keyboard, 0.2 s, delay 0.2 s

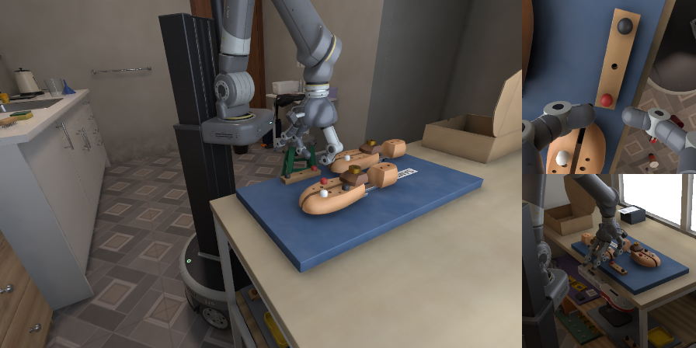R 136 273 644, 0 100 0, -60 0 80, 28, tips 0 -27 158, 30 125 157, 0 24 160, -30 125 157. Base. Camera 343, -2 43 90, 100 5 0

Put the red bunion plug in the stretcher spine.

> f10
